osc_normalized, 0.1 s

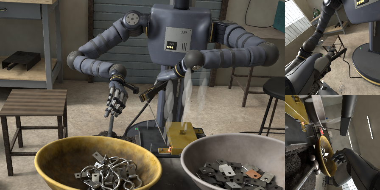R 610 -205 725, 72 -27 -64, 65 59 48, 55, tips 15 12 124, 21 82 125, 4 82 125, -12 82 121, -28 85 109. L 422 -15 750, -15 -1 -99, 46 89 -8, 0, tips 63 -97 79, 22 -42 61, 5 -44 80, -11 -34 70, -29 -46 76. Base. Camera 1660 26 1296, -90 -10 -42, -14 99 6

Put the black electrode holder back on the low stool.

[0.000, 0.000, 0.000, 0.000, 0.000, 0.000, -0.15, 0.000, 0.000, 0.000, 0.000, 0.000, 0.000, 0.000, 0.000, 0.000, 0.000, 0.000, 0.000, 0.000, 0.000, 0.000, 0.000, 0.000, 0.000, 0.000, 0.000, 0.000, 1.00, 0.000, 0.000, 0.000, 0.000, 0.000, 0.000, 0.000, 0.000, 0.000, 0.000, 0.000, 0.000, 0.000, 0.000, 0.000, 0.000, 0.000, 0.000]
